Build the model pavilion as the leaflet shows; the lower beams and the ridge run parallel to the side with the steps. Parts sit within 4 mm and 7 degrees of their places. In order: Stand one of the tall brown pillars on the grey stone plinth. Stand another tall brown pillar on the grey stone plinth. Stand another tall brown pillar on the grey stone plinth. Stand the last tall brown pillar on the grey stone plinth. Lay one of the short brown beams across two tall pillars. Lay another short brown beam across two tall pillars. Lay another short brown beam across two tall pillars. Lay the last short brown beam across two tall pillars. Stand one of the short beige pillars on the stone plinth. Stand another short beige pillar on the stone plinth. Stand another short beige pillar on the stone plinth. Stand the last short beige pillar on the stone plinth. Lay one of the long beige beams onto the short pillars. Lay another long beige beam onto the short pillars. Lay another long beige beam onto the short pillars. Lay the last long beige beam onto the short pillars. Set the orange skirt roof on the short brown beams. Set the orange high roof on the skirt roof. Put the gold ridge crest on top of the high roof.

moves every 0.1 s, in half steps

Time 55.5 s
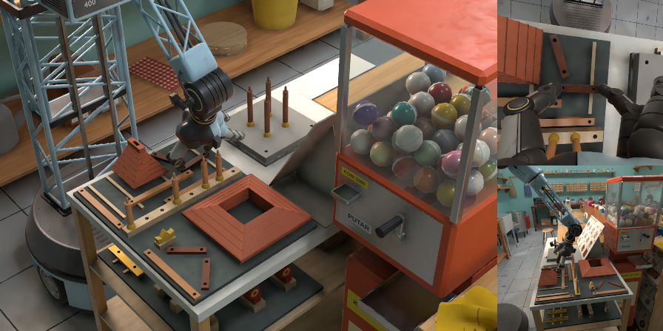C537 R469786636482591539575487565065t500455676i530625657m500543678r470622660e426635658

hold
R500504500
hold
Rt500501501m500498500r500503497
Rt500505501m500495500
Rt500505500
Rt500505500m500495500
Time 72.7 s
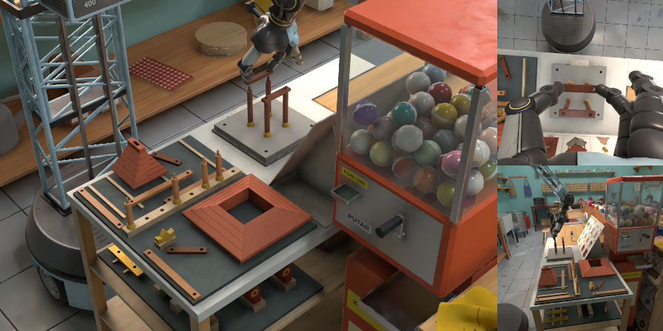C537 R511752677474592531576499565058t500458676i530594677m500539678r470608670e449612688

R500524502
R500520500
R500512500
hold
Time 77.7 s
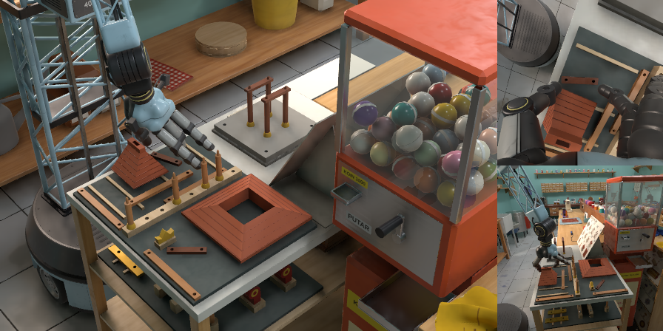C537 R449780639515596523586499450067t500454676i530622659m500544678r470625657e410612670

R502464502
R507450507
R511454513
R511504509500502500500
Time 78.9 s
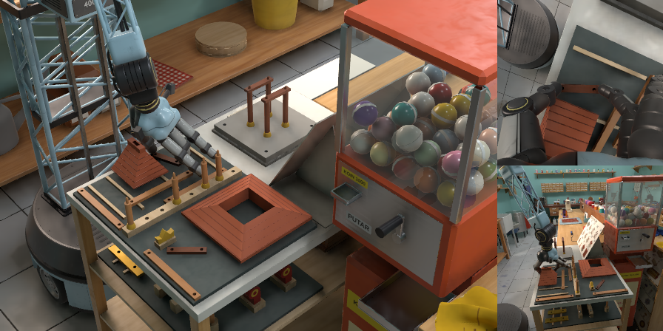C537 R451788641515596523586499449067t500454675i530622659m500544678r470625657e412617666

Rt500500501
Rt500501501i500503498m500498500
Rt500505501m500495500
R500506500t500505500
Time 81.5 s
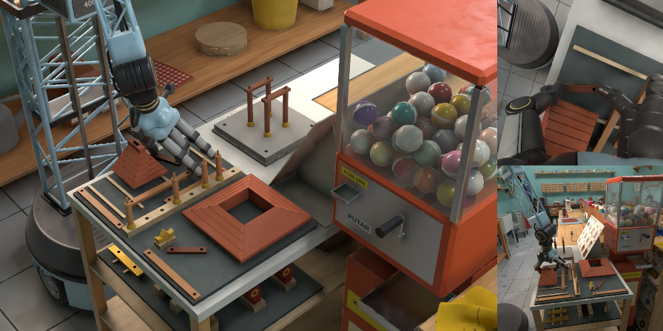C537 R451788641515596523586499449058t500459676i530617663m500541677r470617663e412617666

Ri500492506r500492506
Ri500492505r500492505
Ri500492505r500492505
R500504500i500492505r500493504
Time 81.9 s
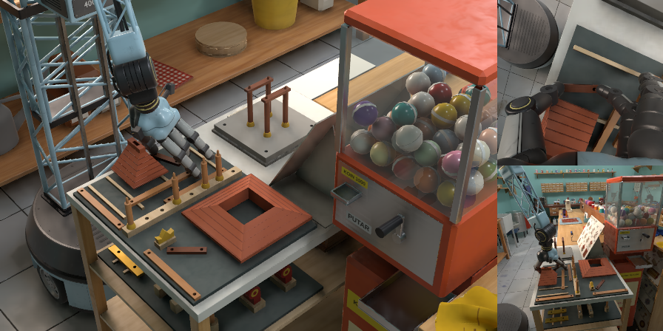C537 R451788641515596523586499449058t500459676i530607670m500541677r470607670e412617666

R500492500i500492504r500493504
R502476502
R504454504i500496502r500495502
R509438505500502500500i500495502r500496502
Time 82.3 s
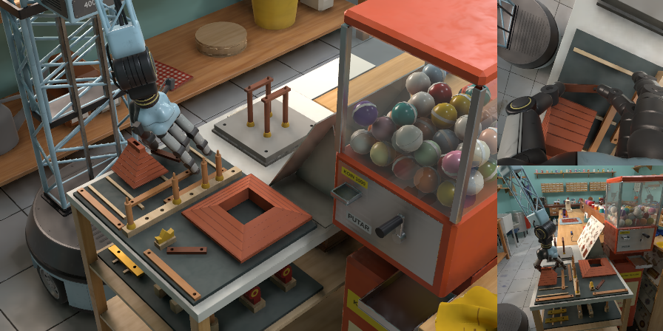C537 R451783641515596523586499449058t500460676i530599674m500541678r470600674e412613669

R525420511500506500500
R547408523500508500500r500496501
R570412535500512500500
R587426543502514500500e542454568
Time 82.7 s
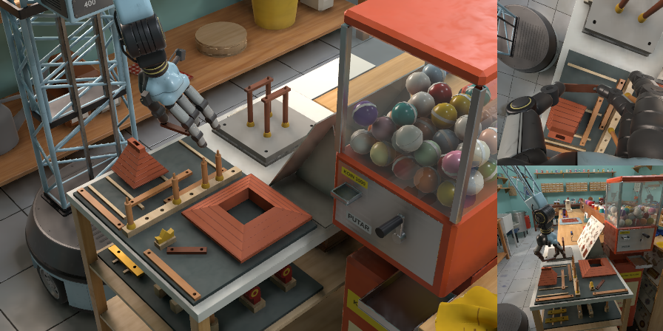C537 R458767644516596522583498445058t500460676i530595676m500541678r470595676e414601682

R598444548502514500500e549466559
R604456553502514500500e548476551
R607466555500514500500e547482543
R608470553500514500500
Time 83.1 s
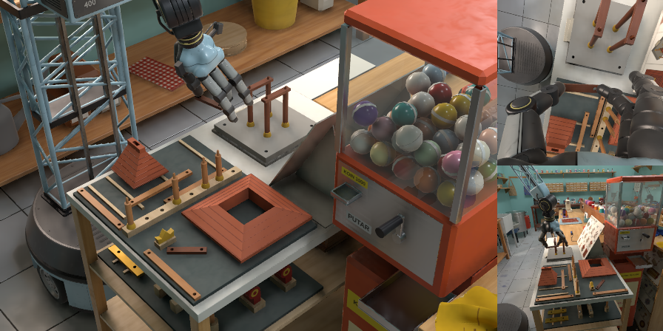C537 R482754656518596520576499435058t500460676i530595676m500541678r470594676e424595694

R608472553500514500500
R609472555500514500500
R606474553500514498500
R602478549500512498500
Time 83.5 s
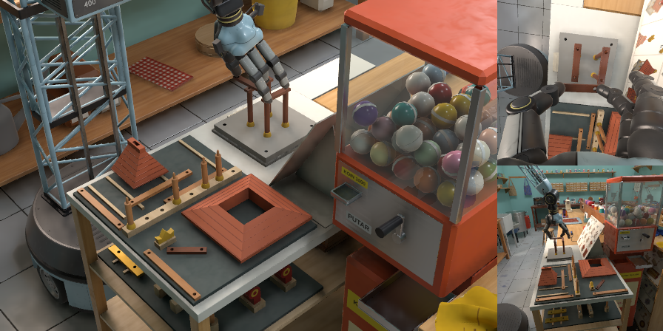C537 R505748668520596518569499427058t500460676i530595676m500541678r470594676e435593703

R587490543500508500500
R572502534500504500500
R545514521500502498500
R519518510
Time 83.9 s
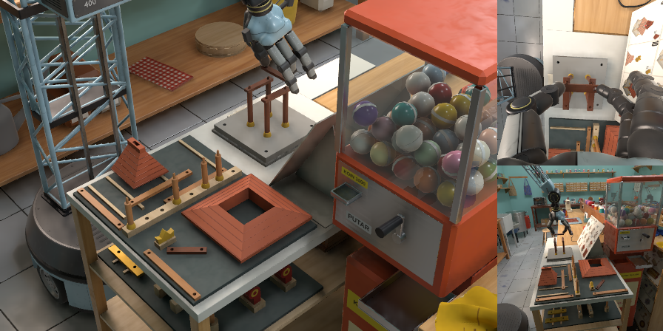C537 R521748676521596517566499424058t500460676i530595676m500542678r470594676e443595707

R504516504
hold
hold
hold
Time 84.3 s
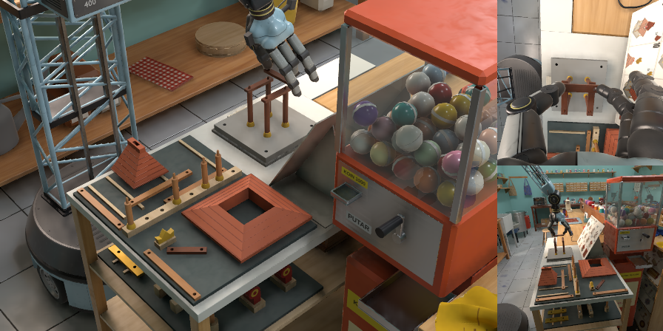C537 R522750676521596517565499424058t500460676i530595676m500542678r470594676e444596706

hold
hold
hold
R498510498500502500500
R496520498
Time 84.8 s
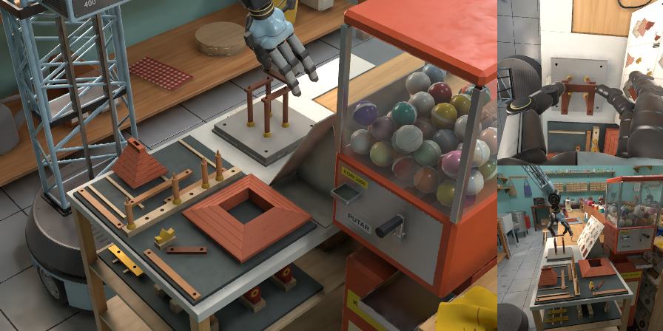C537 R521751676522596517565499424058t500460676i530595676m500542678r470594676e444596706

R498524498
R498518500
R500510502
R500504500
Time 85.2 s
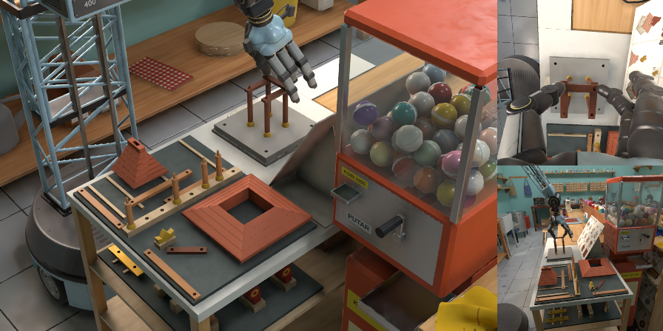C537 R521755676521596517565499424058t500460676i530595676m500541678r470594676e446598704

hold
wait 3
Rt500512498r500501500
R500498500t500508499i500508496m500487498r500508497
Rt500499500i500520489m500496500r500520489
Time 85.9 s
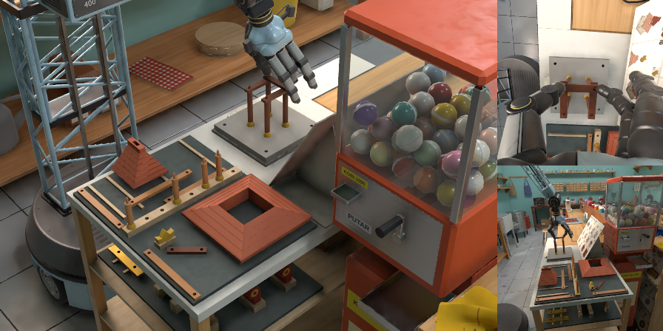C537 R521755676522596517565499424058t500460676i530596676m500542678r470597675e446598704

R500498500t500494500i500519489m500503500r500522487
R500496500t500493500i500519487m500504500r500519487
R500494500t500493500i500514489r500513490
R500490502t500496500
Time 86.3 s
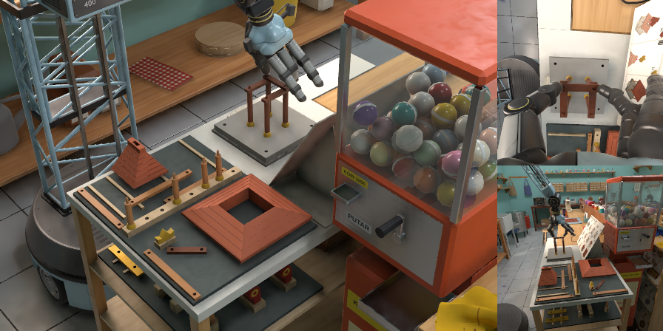C537 R521754676522596517565499424065t500455676i530618663m500544678r470619662e445598704

R498488500t500499500
R498492500
hold
hold
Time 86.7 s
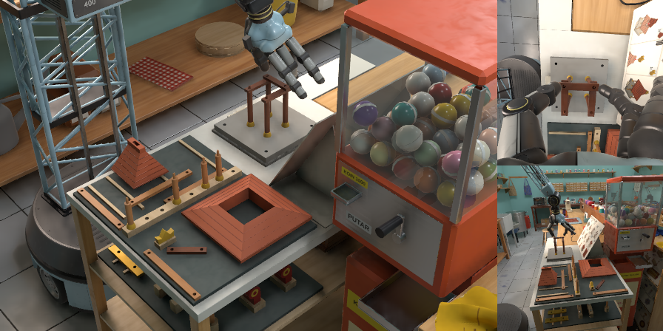C537 R521753676522596517565499424069t500453676i530624657m500545678r470624657e445597705

R497484490t500502500m500498500
R487472473502504500500t500505500m500495500
R471480439500512500500
R458498410500522500500t500505500m500495500
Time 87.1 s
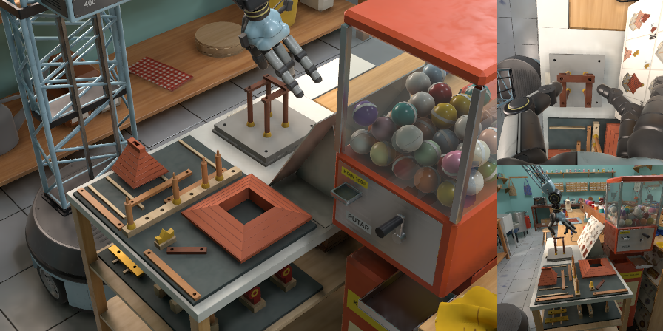C537 R518749670522596516562499421062t500456676i530624657m500541678r470624657e442595704

R450508393500540500500t500502500
R448508389500554500500t500509498i500496504m500486497r500498502
R448508393500562500500t500503500i500501500m500498500r500500499
R450508395498566500500t500507499i500498502m500492499r500499501
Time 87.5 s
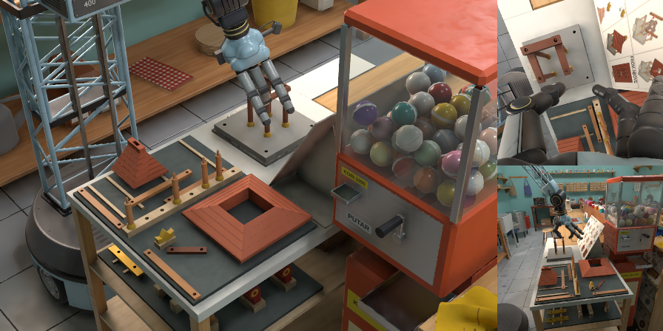C537 R508751646526596508530500405047t500462675i530623658m500532677r470623658e438598698

R452510395498566500500t500499501i500501499m500505502r500502498
R453508397498566500500i500501499m500504501r500504496
R453510397498568500500r500503497
R453508397498568500500t500498500i500502498r500503497
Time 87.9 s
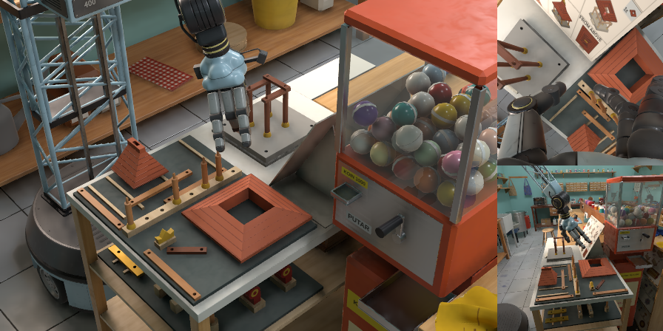C537 R499752626527596496487500401050t500462676i530623659m500536678r470622659e440601695

R453510397498566500500r500504496
R452508395496566500500
R455508396496566502500i500503497
R455508396498566502500
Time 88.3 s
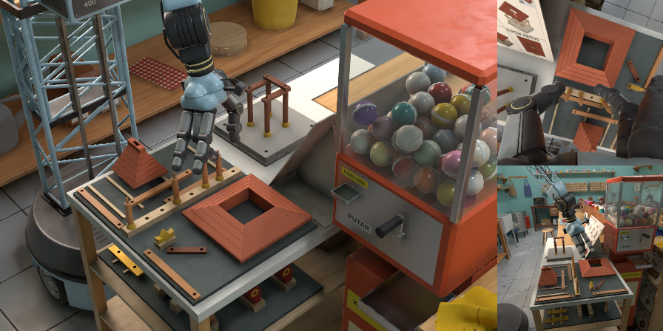C537 R487754601521596482436500423053t500461676i530623659m500537678r470622659e446607692

R455510396498566502500
R454514392498566502500
R456520396496566500500
R459532400496566500500
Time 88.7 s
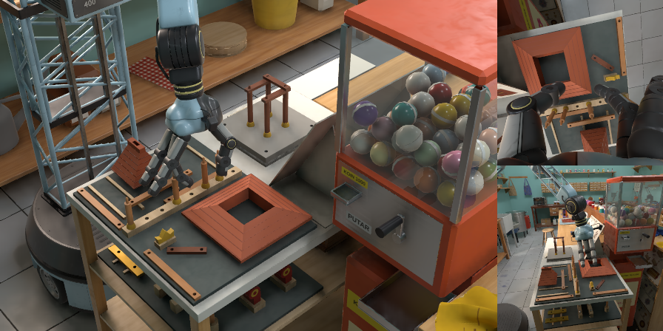C537 R477757578510596475408500462053t500461676i530622659m500537678r470622659e457620687

R460550406498560502500
R465566417498550502500e548612459
R475576440496536502500e534598464
R486576465496522500500e519576472
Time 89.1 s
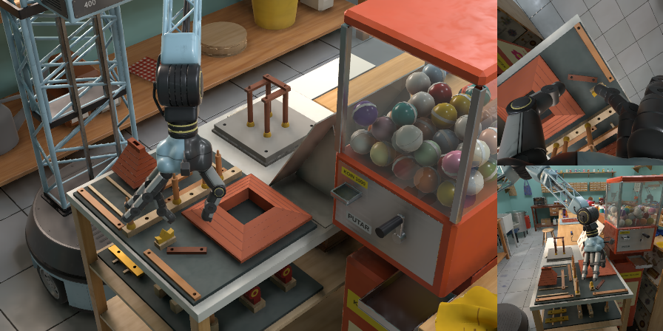C537 R469770561499596474400499499053t500461676i530622659m500537678r470622659e466642678

R495560487498512500500e510550481
R498544496498504500500e505528489
R502522500
R500510502
